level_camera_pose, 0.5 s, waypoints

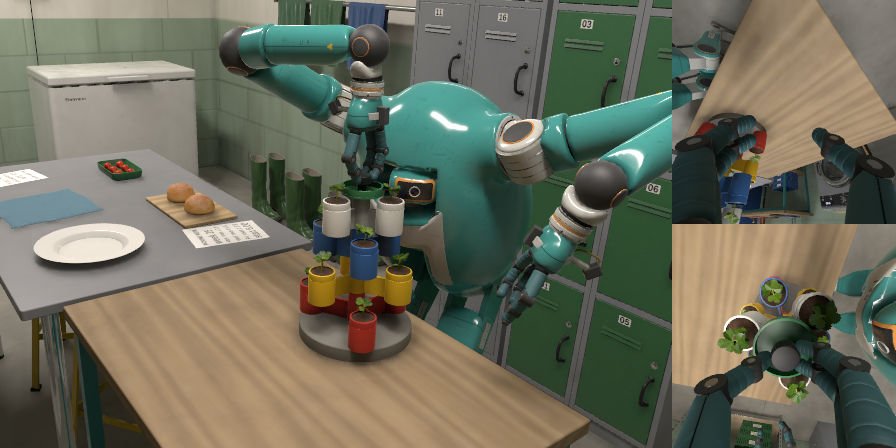R 62 336 1167, 0 100 1, 59 -1 81, 23, tips 0 -20 145, 12 20 147, -12 19 146. L 295 474 927, -42 90 11, -25 0 -97, 61, tips 0 40 146, 12 -39 147, -12 -39 147. Base. Camera 675, 1 35 94, 100 -3 0
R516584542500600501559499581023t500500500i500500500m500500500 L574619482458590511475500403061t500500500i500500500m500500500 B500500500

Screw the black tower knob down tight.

R515584542500600500600500491008t500509497i500491498m500493498 L574619482458590511475500403062t500501500m500499500
